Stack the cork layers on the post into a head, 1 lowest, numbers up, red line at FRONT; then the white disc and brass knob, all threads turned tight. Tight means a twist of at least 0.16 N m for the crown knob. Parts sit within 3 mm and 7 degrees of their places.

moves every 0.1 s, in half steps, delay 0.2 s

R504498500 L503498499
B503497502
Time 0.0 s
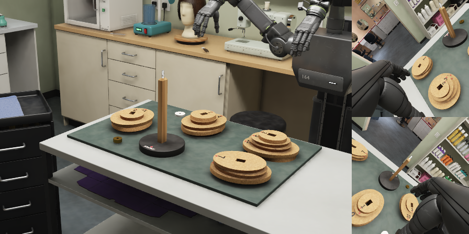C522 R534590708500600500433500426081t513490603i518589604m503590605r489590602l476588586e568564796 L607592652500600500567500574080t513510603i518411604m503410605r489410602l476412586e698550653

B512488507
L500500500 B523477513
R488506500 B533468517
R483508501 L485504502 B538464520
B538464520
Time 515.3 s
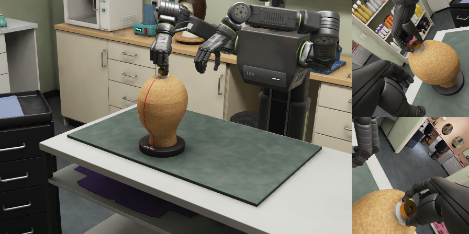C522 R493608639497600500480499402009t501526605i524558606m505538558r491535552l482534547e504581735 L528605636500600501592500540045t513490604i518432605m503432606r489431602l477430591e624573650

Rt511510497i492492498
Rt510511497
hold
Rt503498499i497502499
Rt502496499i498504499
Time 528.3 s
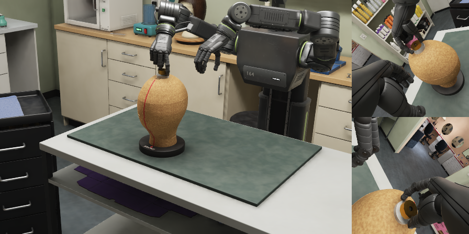C522 R493608639497600500480499402006t496529604i528556605m505538558r491535552l482534547e504581735 L528605636500600501592500540045t513490604i518432605m503432606r489431602l477430591e624573650

Ri495494498
Rt510507499i495494498
Rt510507499i493494498
Rt511507498i492494498
Rt512508497i492494498
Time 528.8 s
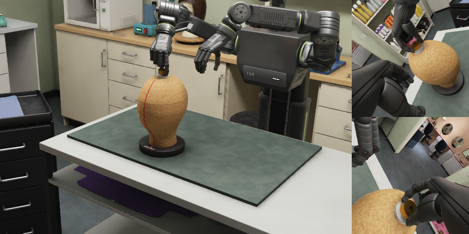C522 R493608639497600500480499402009t501526605i524557606m505538558r491535552l482534547e504581735 L528605636500600501592500540045t513490604i518432605m503432606r489431602l477430591e624573650

Rt512509497i492493498
Rt511511497i493492498
Rt509512497
Rt504501499i496501499
Rt502498499i498503500
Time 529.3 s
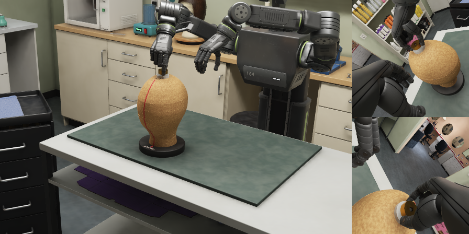C522 R493608639497600500480499402014t514524605i513562606m505538558r491535552l482534547e504581735 L528605636500600501592500540045t513490604i518432605m503432606r489431602l477430591e624573650

Rt500496499i498505500
Rt497496500i502503500
Rt490498500i508501500
Rt484503500i515496500
Rt483508499i516493500
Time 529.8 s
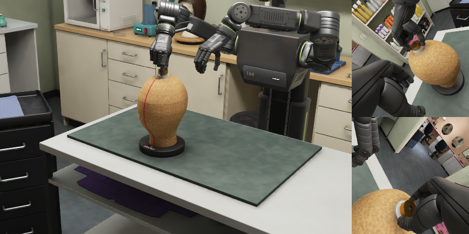C522 R492608639497600500480499402020t509519605i516566606m505538558r491535552l482534547e504581735 L528605636500600501592500540045t513490604i518432605m503432606r489431602l477430591e624573650

Rt489509499i510491499
Rt499510500i502491499
Rt506511500i495489498
Rt509511500i494489498
Rt510508500i495493499
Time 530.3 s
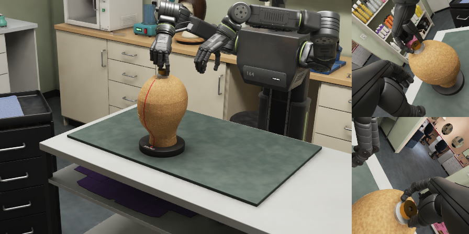C522 R492608639497600500480499402005t497529604i528555605m505538558r491535552l482534547e504581735 L528605636500600501592500540045t513490604i518432605m503432606r489431602l477430591e624573650

Rt510507500i495494499
Rt511506499i494494498
Rt511507498i493494497
Rt511507498i492494498
Rt512508497i492493498
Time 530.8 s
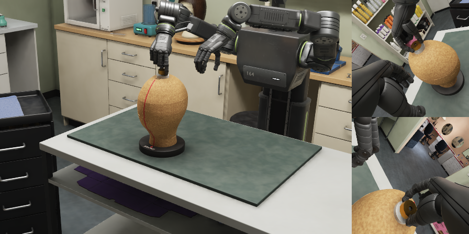C522 R493608639497600500480499402009t501526605i524558605m505538558r491535552l482534547e504581735 L528605636500600501592500540045t513490604i518432605m503432606r489431602l477430591e624573650

Rt512510497i493492498
Rt511511497i494491498
hold
Rt504499500i497501500
Rt502496500i498504500
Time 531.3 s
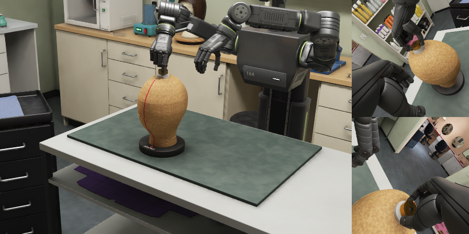C522 R493608639497600500480499402014t513524605i513562606m505538558r491535552l482534547e504581735 L528605636500600501592500540045t513490604i518432605m503432606r489431602l477430591e624573650

Rt499495500i499504500
Rt493497500i505502500
Rt486501500i512498500
Rt483506499i517494500
Rt487509499i514492500
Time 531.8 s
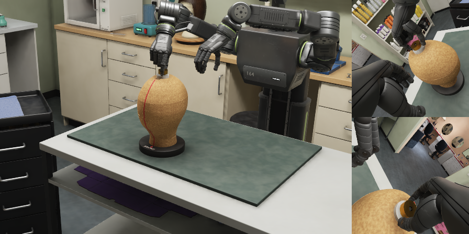C522 R492608639497600500480499402020t508519605i517566606m505538558r491535552l482534547e504581735 L528605636500600501592500540045t513490604i518432605m503432606r489431602l477430591e624573650

Rt495510499i506491499
Rt504511500i498490499
Rt508512500i493489498
Rt510508500i494493498
hold
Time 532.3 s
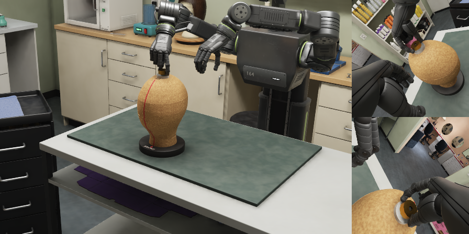C522 R492608639497600500480499402005t497529604i528555605m505538558r491535552l482534547e504581735 L528605636500600501592500540045t513490604i518432605m503432606r489431602l477430591e624573650

Rt510507500i494494498
Rt511507499i494494498
Rt512507498i493494498
Rt512508497i492493498
Rt512509497i492492498
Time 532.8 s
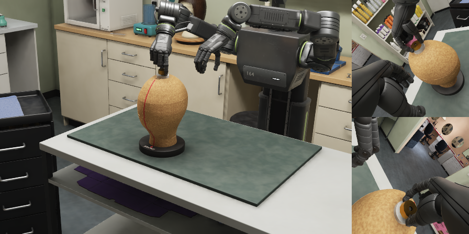C522 R493608639497600500480499402010t502526605i523559606m505538558r491535552l482534547e504581735 L528605636500600501592500540045t513490604i518432605m503432606r489431602l477430591e624573650

Rt511510497i493491498
Rt510511497i495490498
Rt507500500i496501500
Rt506497500i497503500
Rt504496500i498504500
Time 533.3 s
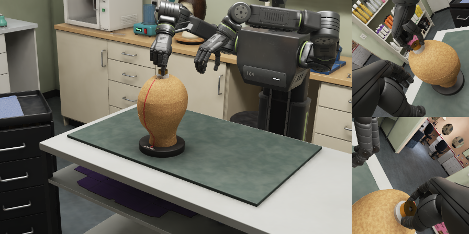C522 R493608639497600500480499402015t511523605i512563606m505538558r491535552l482534547e504581735 L528605636500600501592500540045t513490604i518432605m503432606r489431602l477430591e624572650

Rt498497499i502503499
Rt490500500i510500500
Rt484504500i516496500
Rt484508499i516492500
Rt491509499i509491500
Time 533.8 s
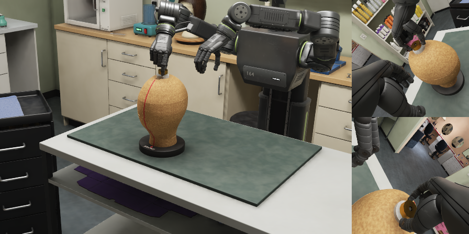C522 R492608639497600500480499402018t505521605i520565606m505538558r491535552l482534547e504581735 L528605636500600501592500540045t513490604i518432605m503432606r489431602l477430591e624573650

Rt500510499i500490499
Rt507511500i494489498
Rt509511500i494490498
R502500501t510507500i495494498
Ri495494498
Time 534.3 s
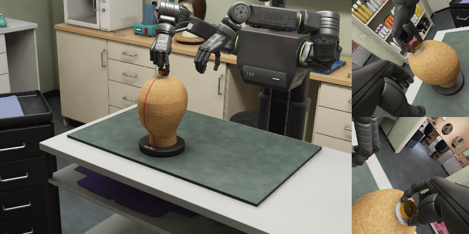C522 R493608639497600500480499402005t497529604i527555605m505538558r491535552l482534547e504581735 L528605636500600501592500540045t513490604i518432605m503432606r489431602l477430591e624573650

Rt511506499i494495498
Rt512506499i492495498
Rt514506498i492494498
Rt515507498i492493498
Rt515508498i492492498
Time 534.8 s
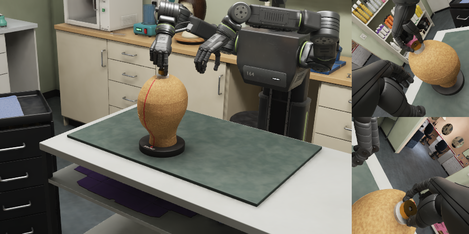C522 R492609639497600500480499402009t500526604i521559605m505538558r491535552l482534547e504581735 L528605636500600501592500540045t513490604i518432605m503432606r489431602l477430591e624573650

Rt515509498
hold
Rt510507499i497494499
Rt509500500i497501500
Rt504496500i497506500
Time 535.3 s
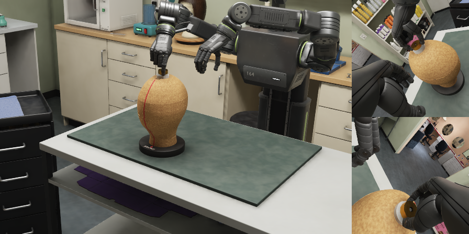C522 R493609638497600500481499402014t511523605i514561606m505538558r491535552l482534547e504581735 L528605636500600501592500540045t513490604i518432605m503432606r489431602l477430591e624572650

hold
Rt500497500
Ri501501500
hold
Rt501500500i500499500
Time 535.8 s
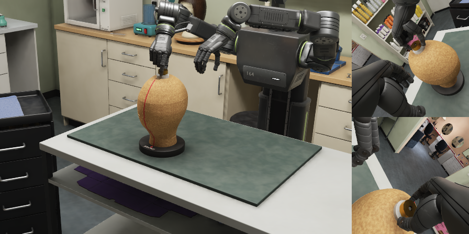C522 R492609639497600500480499402021t514519605i511567606m505538558r491535552l482534547e504581735 L528605636500600501592500540045t513490604i518432605m503432606r489431602l477430591e624573650

Rt499498500i500497500m500499502r500500501l500500501
Rt499496500i501496500m500499504r500499503
Rl500500501
R502498501t500505500i501494500r500499503l501499503
R501500498t500505500i500498500
R499500497t500506500
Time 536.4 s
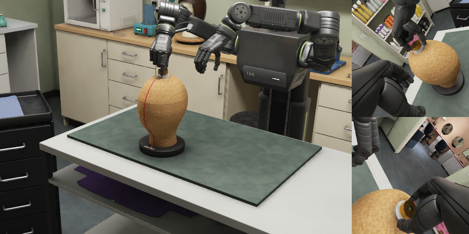C522 R492609639497600500480499402021t513517605i513564606m505537562r491534555l481533548e504581735 L528605636500600501592500540045t513490604i518432605m503432606r489431602l477430591e624573650

R499500497t500505500
R498498499t500507498i501491498
Rt501520494i502478494m500500498r500500498l500500498
Rt503531486i505468487m500500497
Rt503535484i505467485r500500497l501500498
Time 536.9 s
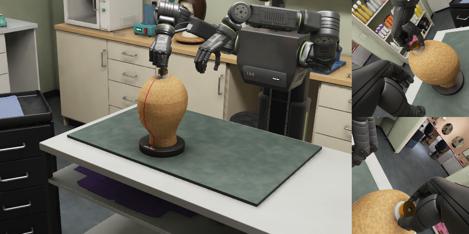C522 R492609638497600500480499402015t513521605i513560605m505537562r492534556l482533550e504581734 L528605636500600500592500540045t513490604i518432605m503432606r489431602l477430591e624573650

Rt504536483m500500497l501501498
Rm500500497r500500498
Rt503535484r500500498l500500498
Rm500500497r500500498l500500498
hold
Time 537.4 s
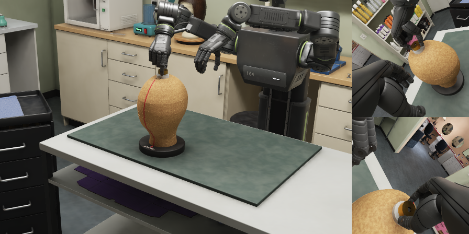C522 R492609638497600500480499402013t514522605i514558605m505537557r492534552l482533546e504581734 L528605636500600501592500540045t513490604i518432605m503432606r489431602l477430591e624573650

Rm500500498r500500498l500500498
Rm500500498r500500498
R502498501500504500500
R502498501500510500500
R502498501500516500500m500501499r500501498l500501499
R502498501500520500500
R502498501500522500500
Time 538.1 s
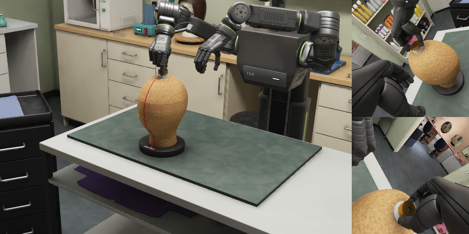C522 R492609638497600500476499403014t513522605i514558605m505537554r492534549l482533544e505581734 L528605636500600501592500540045t513490604i518432605m503432606r489431602l477430591e624573650

R502498501500522500500
R502498501499522502500
R500498500499522502500
R500498500499522502500t507535484r500501499l500501499
R499498502500524500500
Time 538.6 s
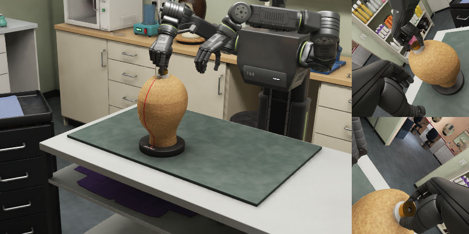C522 R492609638497600501462499408014t510522604i515558605m505538553r492534548l482534543e506579734 L528605636500600501592500540045t513490604i518432605m503432606r489431602l477430591e624573650

R499498502500524500500
R499498502500524500500t510535484r500501500
R499498502500520500500
R499498502500516500500t513535484
R501500503500500500500
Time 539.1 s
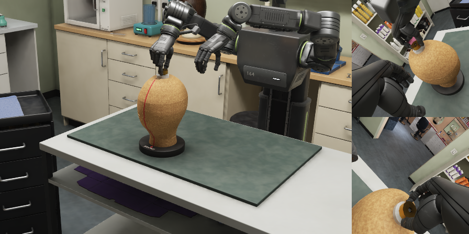C522 R492609638497600501448499414013t508522604i516558605m505538553r492536547l482535542e508577732 L528605636500600501592500540045t513490604i518432605m503432606r489431602l477430591e624573650

hold
Rt514535483i502469486
hold
Rt515536483
Rt514532486i502470486
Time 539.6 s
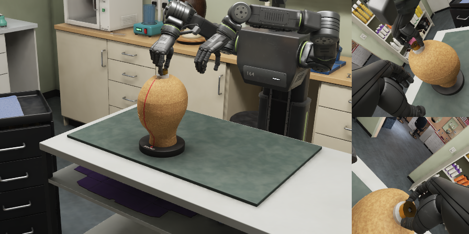C522 R492609638497600501449499414013t508522604i515558605m505538553r492536547l482535542e508578732 L528605636500600501592500540045t513490604i518432605m503432606r489431602l477430591e624573650

Rt507516496i500486496 L507498497
Rt499500500i501500500 L515500491
Rt499499500i500501500 L527500484
Rt500499500i500502500 L536500476
R501498503t501499500i500502500 L539498475
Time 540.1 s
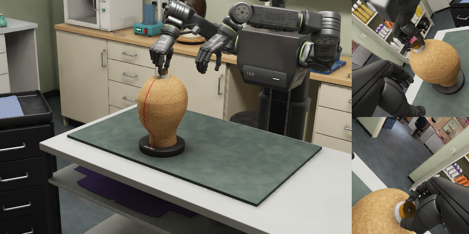C522 R492609638497600501449500414016t508520605i516559605m505538553r492536547l482535542e508578732 L530605635500600501592500540045t513490604i518432605m503432606r489431602l477430591e626573649

Rt501497499i500503500 L536498476
R502488504t503488499i499510500m500499504r500500503l500499503 L527498484
R502476504t504488499i498510500m500499506r500499503
R496460507t503492500i497507500m500499506r500498506l501498505
R487446513t502498501i498501500m500500505r500499503l500499502
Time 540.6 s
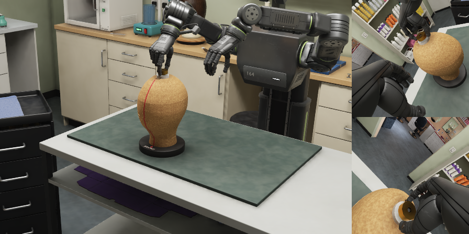C522 R492607638497600501448500414032t511509604i515570605m505537557r492535550l481534545e508577732 L536605630500600501592500540045t513490604i518432605m503432606r489431602l477430591e631574647

R466442528m500500504r500500503l501498503
R441444548r500500502
R418454567l501499502e476494539
R402464581r500500502e468498548
R404476579e469502546
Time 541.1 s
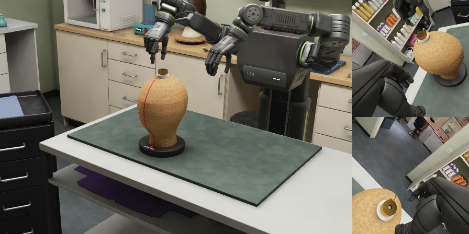C522 R484597644497600501448500414032t512509605i513570605m505536562r492534554l482532548e507575735 L536605630500600501592500540045t513490604i518432605m503432606r489431602l477430591e632574647

R417484568r500500501l500501501
R444490548
R469494528
R487496513
hold
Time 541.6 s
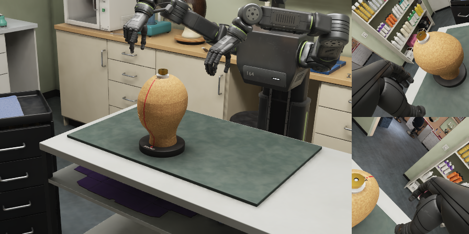C522 R468594655497600501448499414032t512509605i513570605m505536562r492534555l482533550e502575743 L536605630500600501592500540045t513490604i518432605m503432606r489431602l477430591e632574647

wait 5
R504498500
hold
hold
R503500502
hold
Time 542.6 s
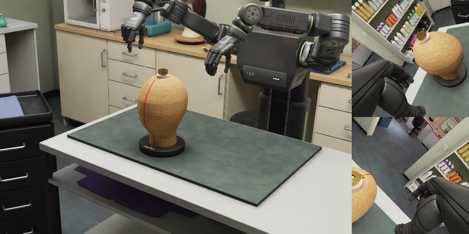C522 R468594656497600501448500414032t512509605i513570605m505536562r492534555l482533550e502575743 L536605630500600501592500540045t513490604i518432605m503432606r489431602l477430591e632574647

hold
hold
hold
hold
hold
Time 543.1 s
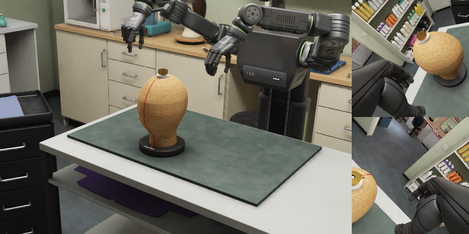C522 R468594656497600501448500414032t512509605i513570605m505536562r492534555l482533550e502575743 L536605630500600501592500540045t513490604i518432605m503432606r489431602l477430591e632574647

hold
hold
hold
hold
hold
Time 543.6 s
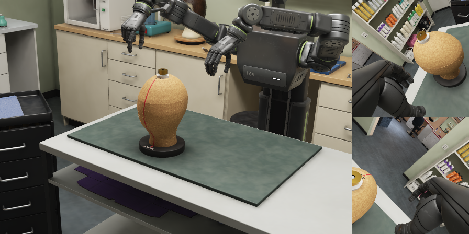C522 R468594656497600501448500414032t512509605i513570605m505536562r492534555l482533550e502575743 L536605630500600501592500540045t513490604i518432605m503432606r489431602l477430591e632574647

done
